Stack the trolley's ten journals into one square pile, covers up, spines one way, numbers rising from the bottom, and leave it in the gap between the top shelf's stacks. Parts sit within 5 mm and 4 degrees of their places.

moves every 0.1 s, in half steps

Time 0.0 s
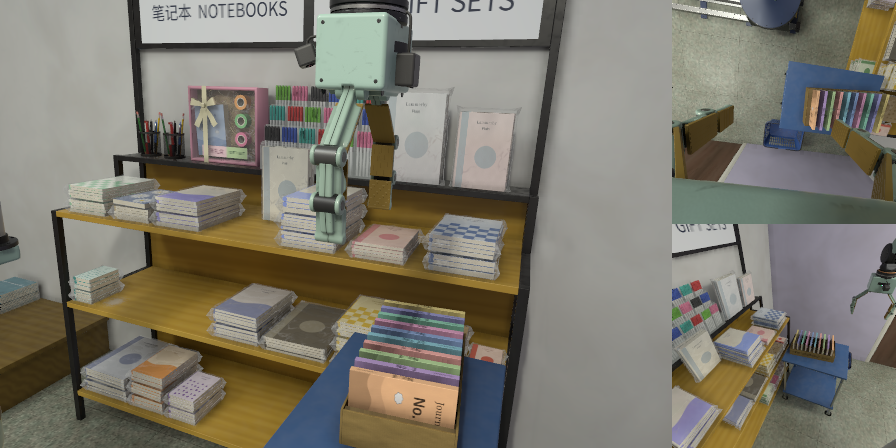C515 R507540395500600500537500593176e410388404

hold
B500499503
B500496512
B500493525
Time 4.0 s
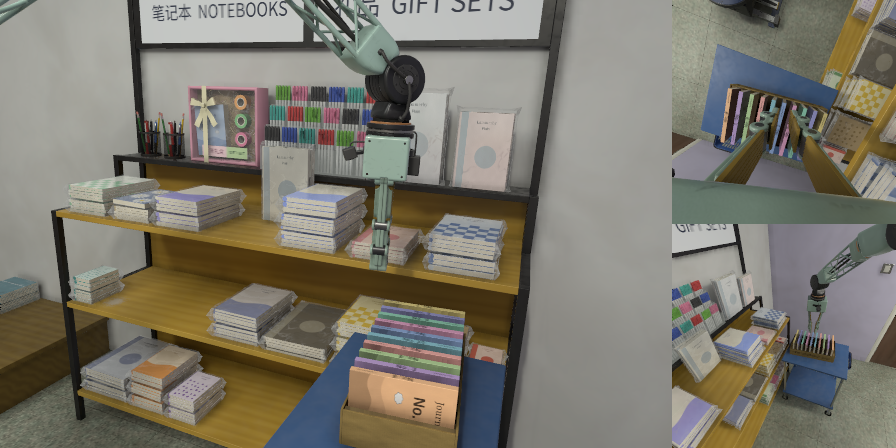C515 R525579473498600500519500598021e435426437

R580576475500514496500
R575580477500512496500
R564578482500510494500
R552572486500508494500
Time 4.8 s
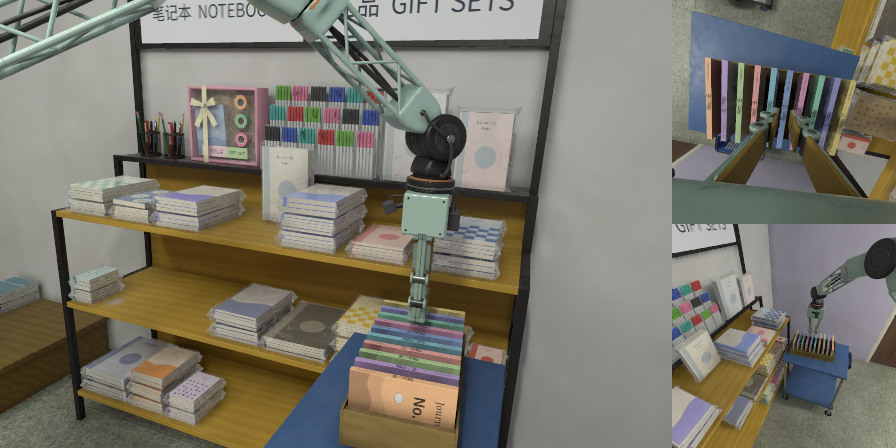C515 R543601468499600500528500596021e452450436

hold
hold
R500510500
R503522501500502500500
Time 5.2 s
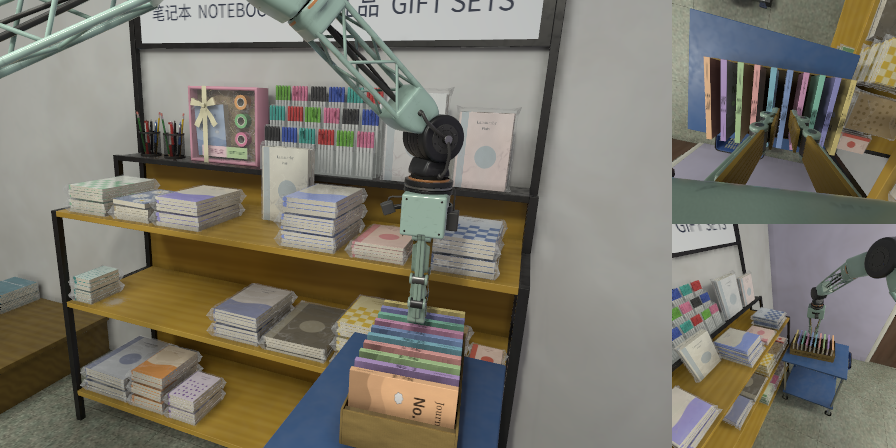C515 R543602468500600500529500596021e452449436

R503542501
R503552501
R502546499
R500530500
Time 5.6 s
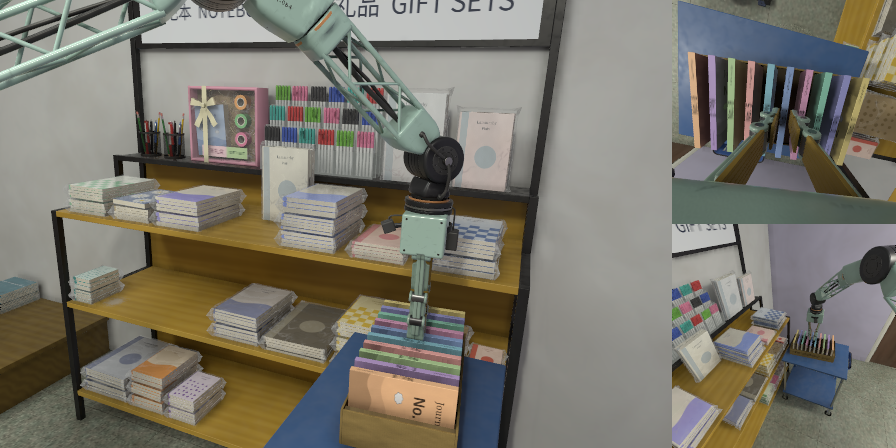C515 R544611468499600500529501596021e455455437

R500512500
R500504500
hold
R500500500500500500479
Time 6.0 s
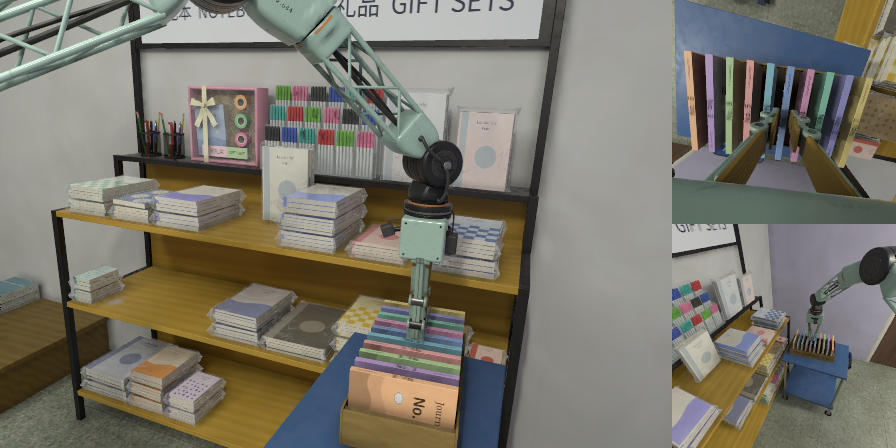C515 R544613468500600500529500596021e456456437

hold
hold
hold
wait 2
R500486500
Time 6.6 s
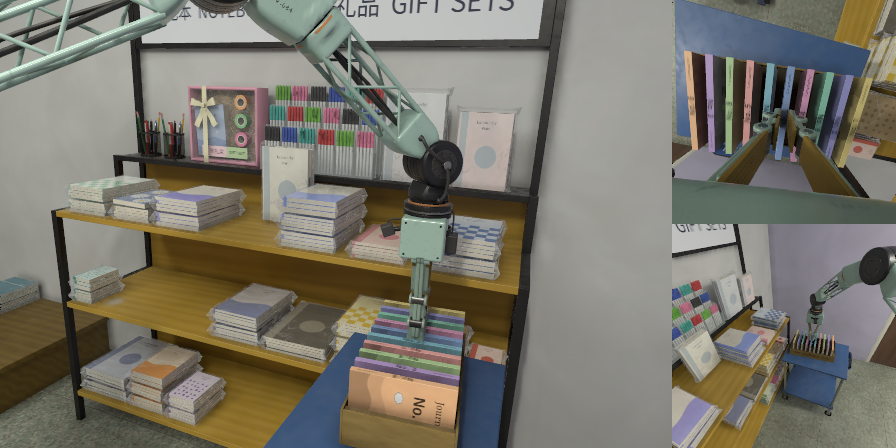C515 R544612468500600500529500596012e456456437

R500470500
R500438500
R500412500
R498392501500500500500
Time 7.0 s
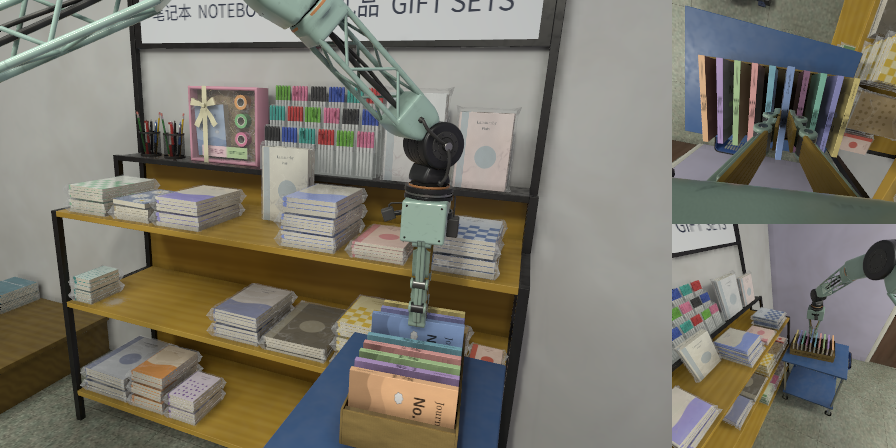C515 R544602468500600500529500596012e452450436

R496386501500498500500
R486388508501492497500
R470394516500486496500
R443412529503474490500
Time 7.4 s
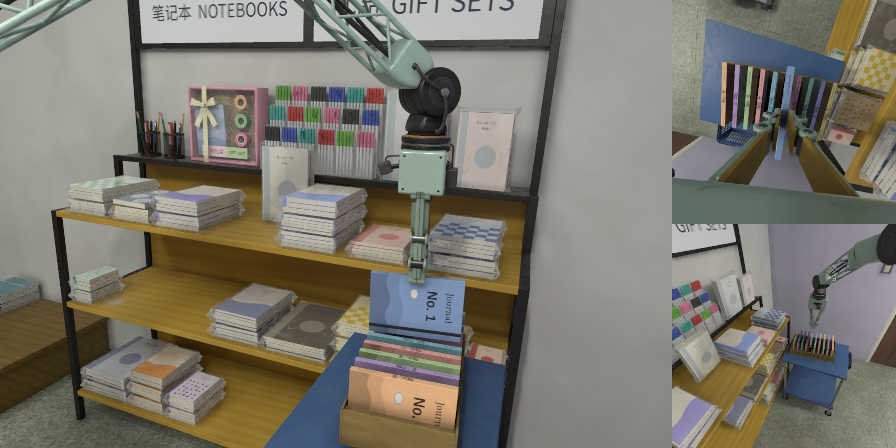C515 R541579469503600501524498597012e443434434

R421438539503462486500
R405464548502454484500
R398478553502450482500
R396486553500450483500
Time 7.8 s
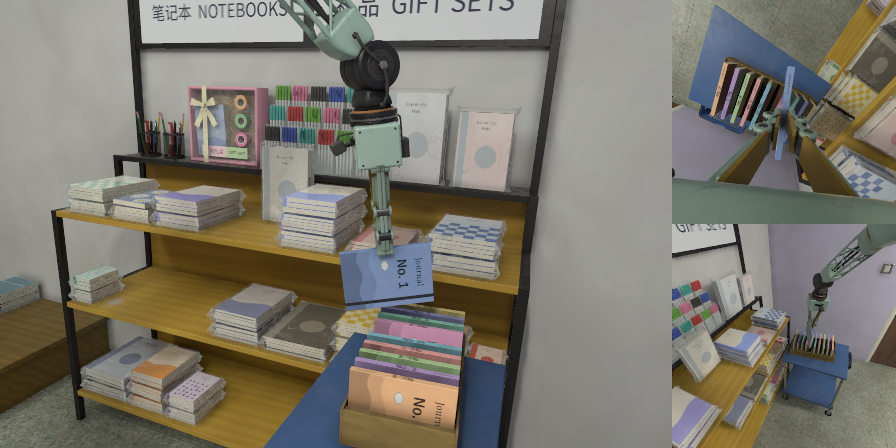C515 R523570479516598506493495600012e424414436

R396486551500450483500
R397486551501450485500
R397488551500448483500
R397486551499448481500
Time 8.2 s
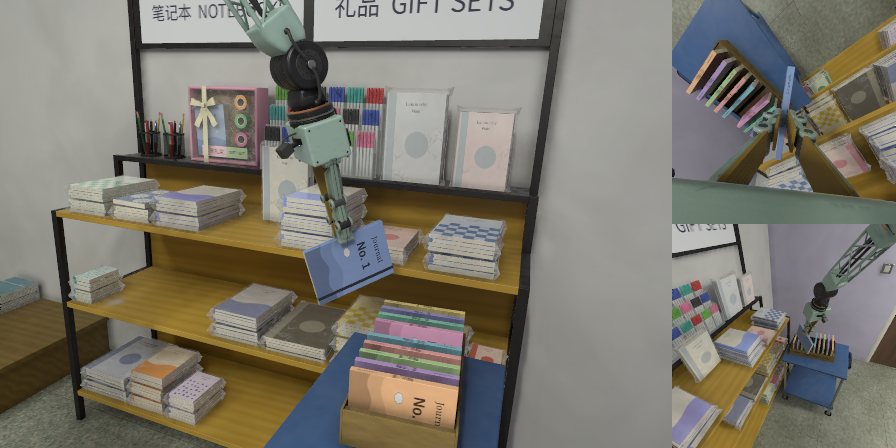C515 R502568489529595515457499590012e407402438

R396488551498450479500
R397490551496450480500
R398492553496450480500
R401492554495448476500
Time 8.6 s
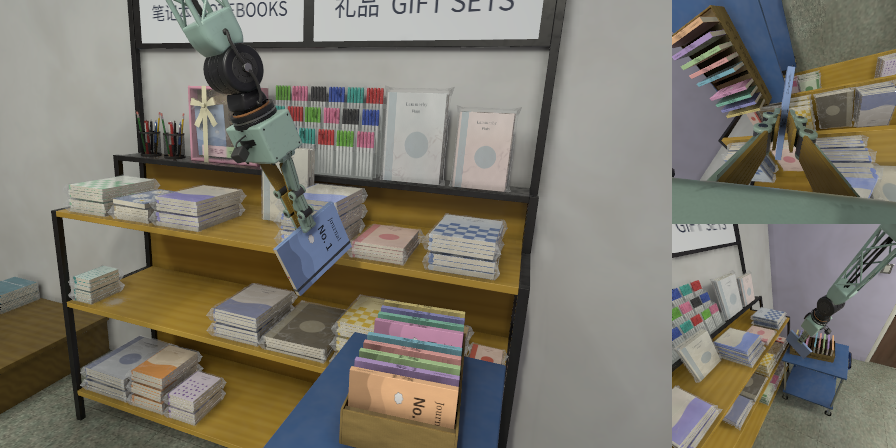C515 R480566500538589526428511569012e393394440

R400496558496448474500
R396500569495450472500
R398504570495448470500
R403508566495446470500
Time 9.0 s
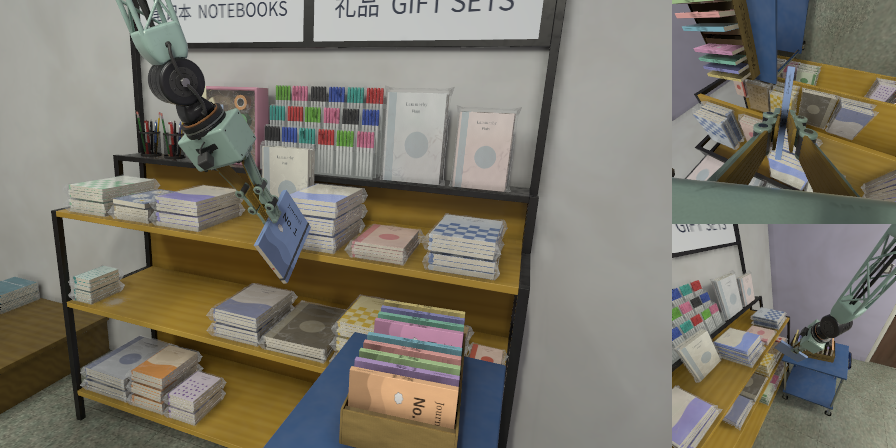C515 R460565512547580538414532539012e383391446

R406510567497446471500
R412514566497446469500
R417518567498446467500
R421524567498448467500
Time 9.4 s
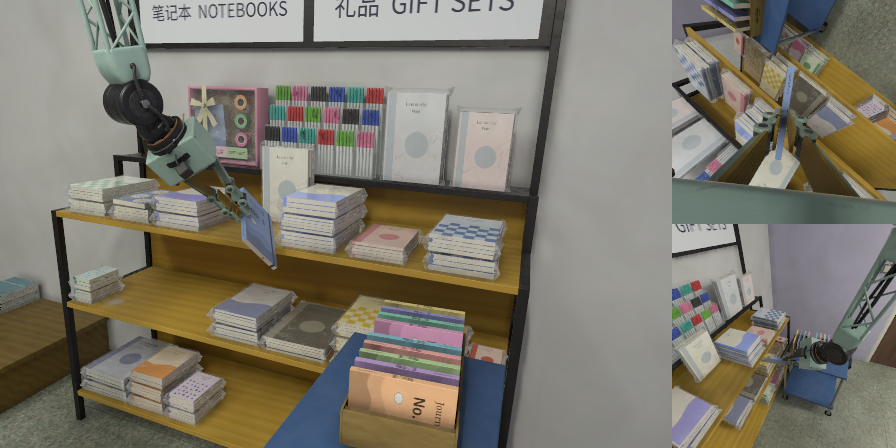C515 R442567525548570553416554505012e380395457

R423528567499448464500
R426532570501450463500
R430536573502450461500
R432542574501452459500
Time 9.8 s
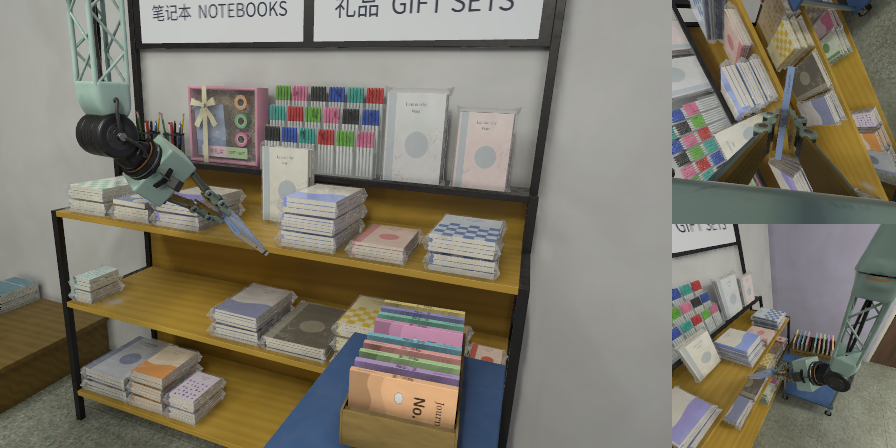C515 R426573539545558568437575479012e383407475

R437546574503454458500
R449550572508462460500
R462550568511468463500
R475550563515474466500
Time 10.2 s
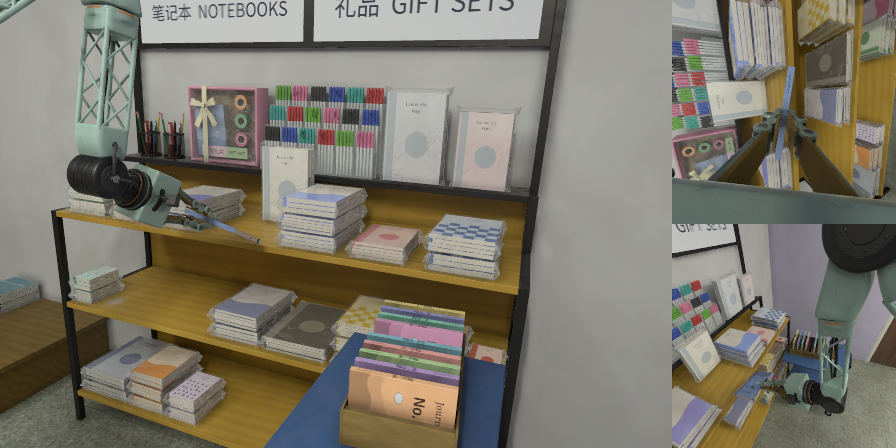C515 R415582553540543581469589468012e388428496

R493546559520480473500
R505544556524486478500
R510544554526490479500
R518546551529494480500
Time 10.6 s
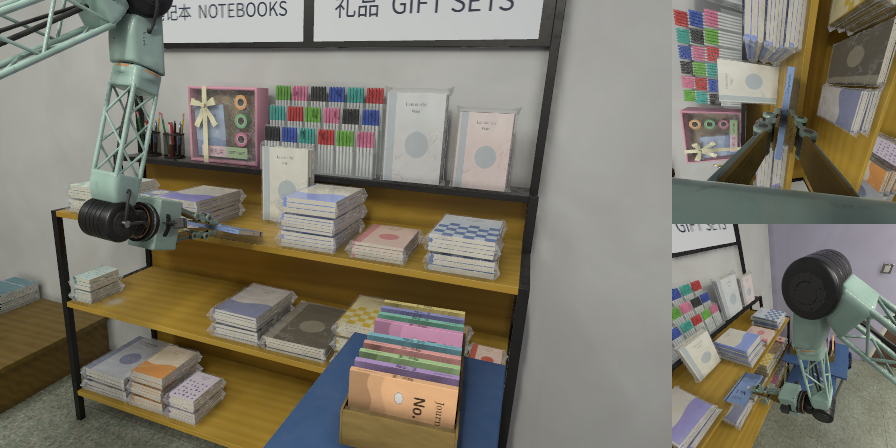C515 R414590565537525589489597478012e396454510

R526544550532496483500
R528542545532498488500
R526536535526500490500
R520528524519500493500
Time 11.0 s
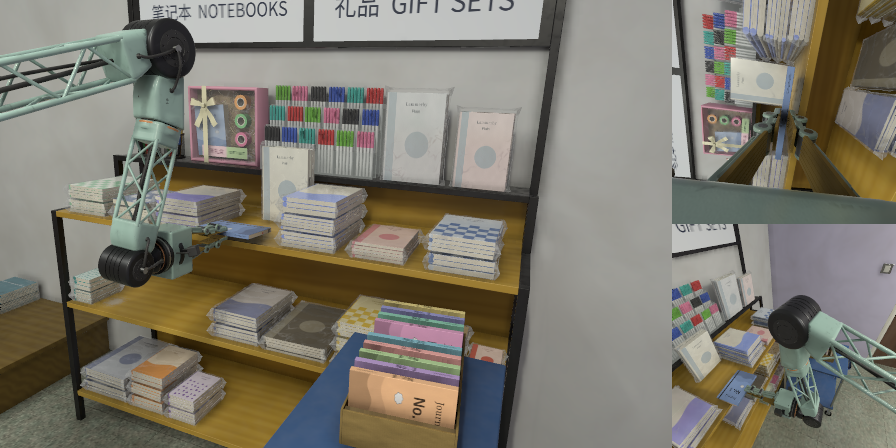C515 R418597573537504593498600496012e403482519

R511514513512500498500
R506506504504500500500
hold
hold
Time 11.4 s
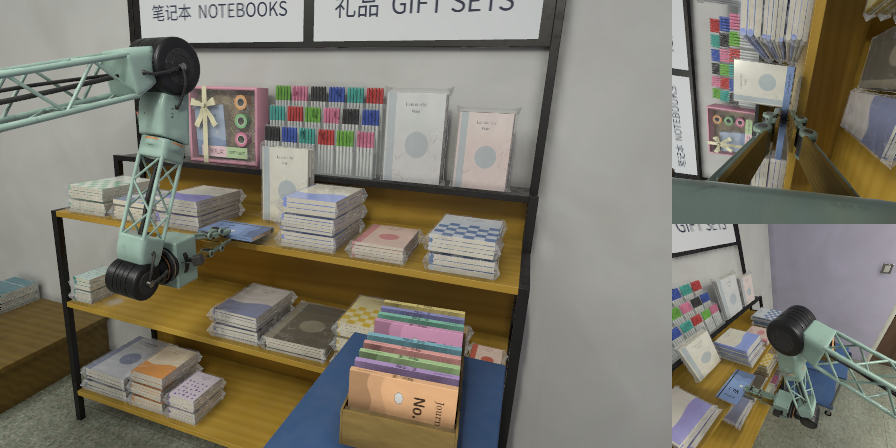C515 R420600576537497593501600503012e404488520

R504506509
R507510517
R509516524
R510516526
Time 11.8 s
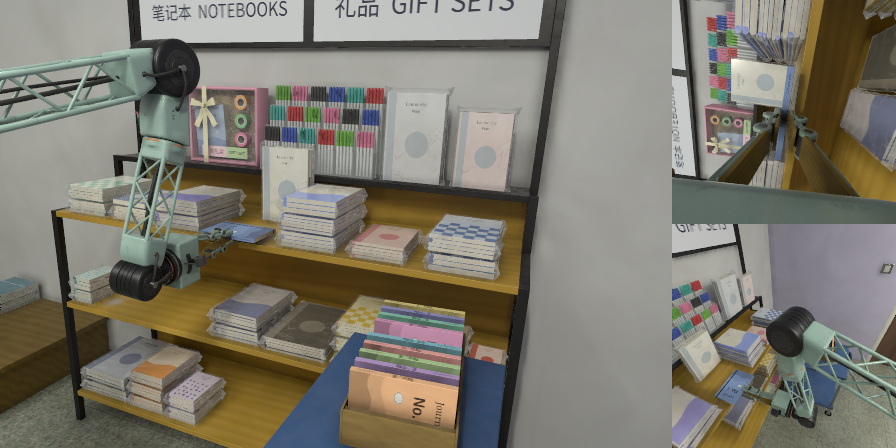C515 R422602579537497593501600503012e404489521

R508516520
R504514511500500500510
R501510502500500500508
hold
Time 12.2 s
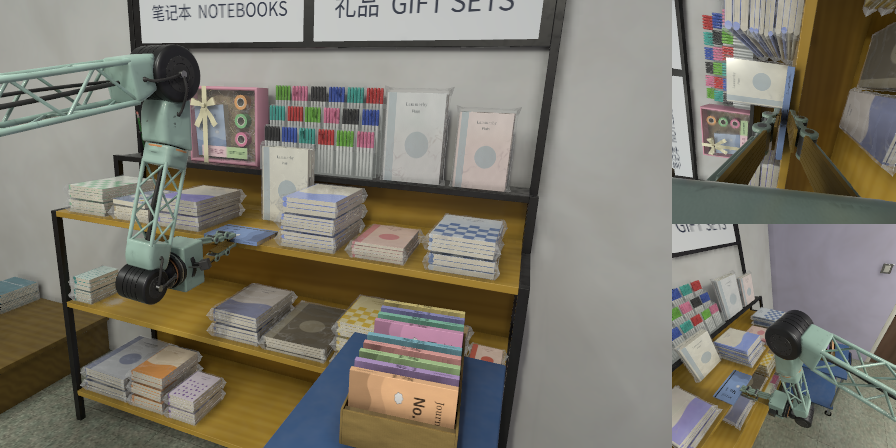C515 R423605581537497593501600503020e404492522

hold
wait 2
R494500490
R490500474
R486502454497502499500
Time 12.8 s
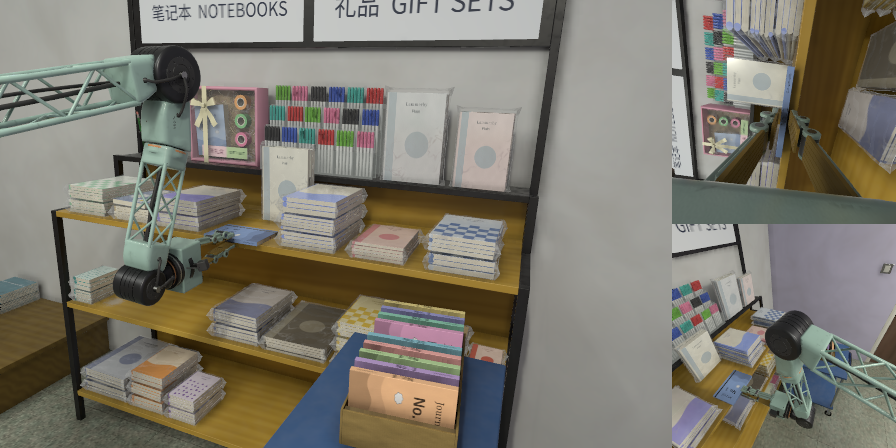C515 R422605579537497593501600503021e404492522

R494500440496504500500
R528496435487508499500
R570492438476514499500
R595490441470518499500
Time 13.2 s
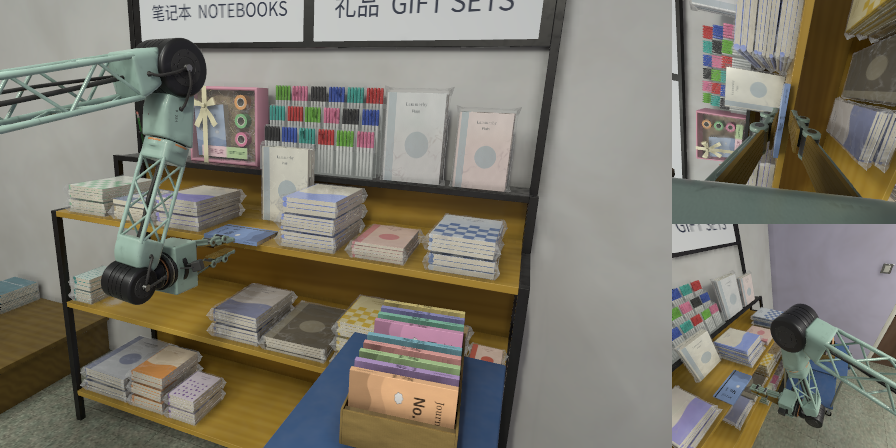C515 R427605567543505590502600493021e410486516

R600490444464518501500
R602490443462518502500
R602490443461518504500
R600492442460518507500
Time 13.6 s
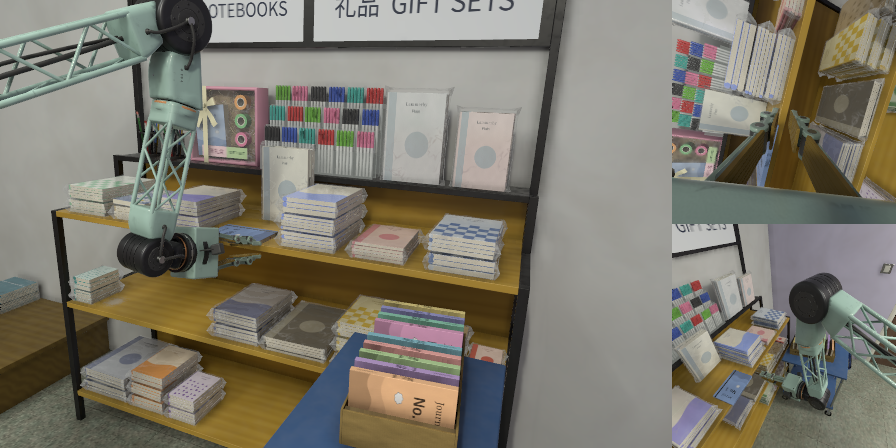C515 R447603555553525581500596471021e416465502

R600492442461516509500
R600492442459514510500
R600492442459514512500
R598490443458512514500
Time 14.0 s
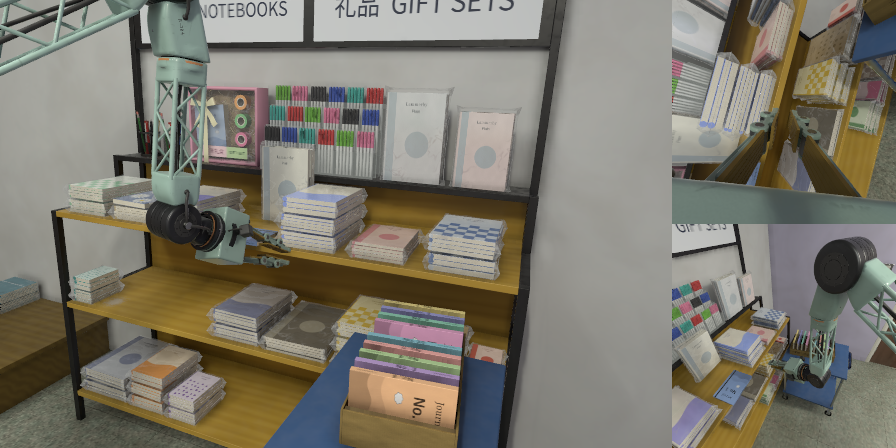C515 R468602543557546568492585449021e419445485

R599492440459512516500
R599494440460510518500
R597494441462510519500
R600494442462508519500
